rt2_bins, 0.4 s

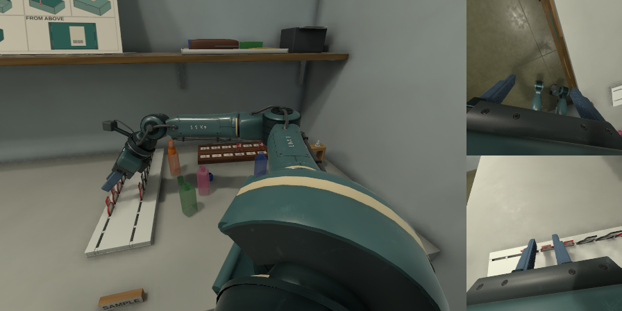R 543 -354 81, 58 41 -70, 59 -81 1, 32. L 520 169 247, 0 0 -100, 0 -100 0, 110. Base. Head -67 29. Camera 65 -84 407, 34 -80 -49, -92 -39 0

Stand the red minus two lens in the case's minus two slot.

0 129 128 116 128 128 128 192 128 128 128 128 128 128 0 128 128 128 128 128
